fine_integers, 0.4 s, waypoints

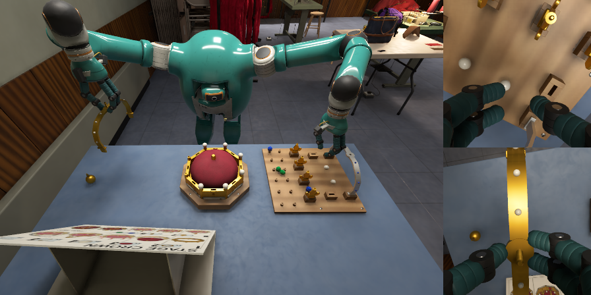R 496 -272 1088, 0 0 -100, -1 100 0, 17, tips 0 -17 145, 12 17 146, -12 16 146. L 432 462 908, 4 8 -100, -85 -52 -7, 23, tips 0 20 145, 12 -19 147, -12 -19 146. Base. Camera 988 157 1421, -71 -10 -70, -12 99 -2
49567,-27155,108758,-83,31380,-32,1656,0,-1692,14498,1151,1715,14617,-1151,1632,14615,43234,46233,90819,-26652,14850,152,2255,0,2050,14533,1152,-1909,14670,-1151,-1921,14616,0,0,0

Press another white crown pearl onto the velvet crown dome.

49570,-27086,108895,52,31429,-93,227,0,-329,13917,1152,581,14201,-1151,597,14224,43745,48641,87473,-23264,19302,506,2205,0,2059,14531,1152,-1964,14667,-1152,-1919,14611,-3,0,0
